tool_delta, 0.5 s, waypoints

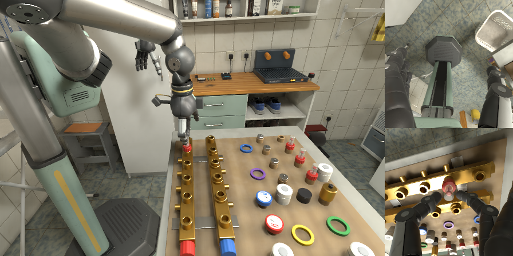R -36 346 521, 0 100 0, 15 0 99, 24, tips 0 -21 145, 23 98 133, 0 20 147, -23 100 131. L -219 243 970, 0 100 0, 72 0 -70, 126, tips 0 76 145, 23 -74 147, 0 -74 147, -23 -74 147. Base. Camera 482, -2 52 85, 100 4 0

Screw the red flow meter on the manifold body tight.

R500500500500500375499t500500500i500505495m500500500r500502498 L500500500 B500500500
